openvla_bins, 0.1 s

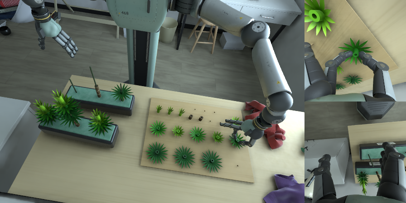R -434 -242 778, -8 55 83, 99 16 -1, 126, tips 0 -75 145, 23 74 147, 0 74 147, -23 74 147. L 427 188 838, -19 60 78, 55 72 -42, 13, tips 0 17 145, 23 -102 130, 0 -14 146, -23 -102 129. Base. Camera 805, 8 -54 -84

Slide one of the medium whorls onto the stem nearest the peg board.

128 128 128 128 128 128 255 128 128 128 128 128 128 128 128 128 128 128 128 128 128 128 128 128 128 0 128 126 127 128 130 130 128 131 126 128 130 130 128 128 128
